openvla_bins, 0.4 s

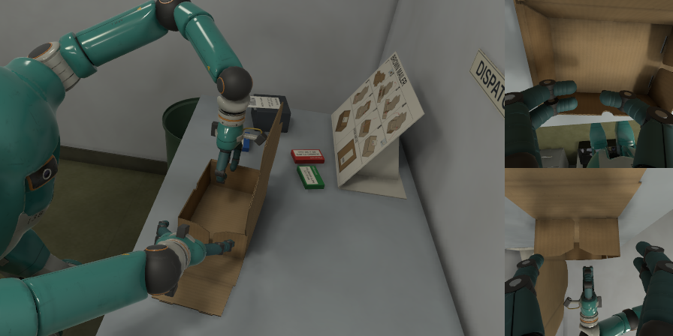R -115 141 909, 12 -6 99, -98 -19 11, 123, tips 0 -71 146, 12 69 147, -12 69 147. L -64 16 1061, -12 82 57, -23 53 -81, 26, tips 0 22 129, 12 -22 130, -12 -21 131. Base. Camera 1537, 12 -81 -58

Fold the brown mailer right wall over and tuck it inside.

125 130 112 93 90 62 187 128 133 128 128 119 128 128 119 128 126 148 143 128 128 128 31 128 127 128 128 131 128 128 132 128 128 128 128
